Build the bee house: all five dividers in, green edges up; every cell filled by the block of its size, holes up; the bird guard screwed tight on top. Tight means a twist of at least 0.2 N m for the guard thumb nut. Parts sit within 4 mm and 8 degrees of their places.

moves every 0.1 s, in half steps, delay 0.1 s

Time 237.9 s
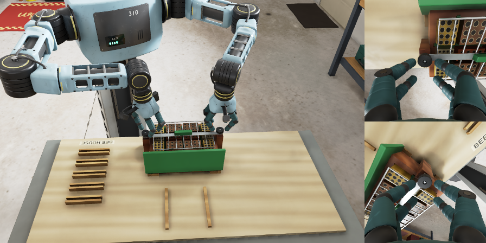C543 R474674431507599508424500565032t519476631i519524631m481524631r481476631e395612415 L533674434499599511401500489032t518524631i519476631m481476631r481524631e557612501

R477500509500364500500 L480500492500364500500
R476500505498364500500 L483500487500364500500
R478500500500364500500 L485498485500364500500
R479500496500364500500 L488498482500364500500
R482498491500364500500 L492498483500364500500e502492500
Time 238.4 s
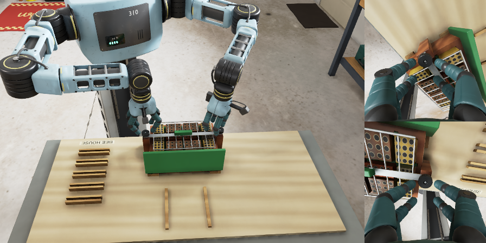C543 R470674432498599510402500479032t519476631i519524631m481524631r481476631e396612415 L529674432491599505449500414032t518524631i519476631m481476631r481524631e557613502

R483498487500364500500e506492501 L498500482500362500500e500492500
R487498484500364500500 L502498481500362500500
R488498482500364500500 L507498482500364500500
R492500481500364500500 L511498483500364500500
R498500480500364500500 L514498487500364500500
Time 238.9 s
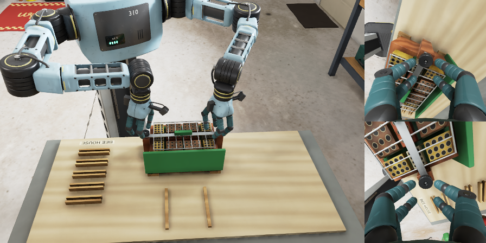C543 R467674429490599504466500406032t519476631i519524631m481524631r481476631e397611415 L529674427491599495548500412032t518524631i519476631m481476631r481524631e557612503

R502500481498364500500 L516498491500362498500
R507498482498364500500 L517500494500362500500
R509498484500364500500 L518500498500364500500
R514498487500364500500e500492500 L519498502500364500500
R516500491500364500500e500492500 L518498507500364500500
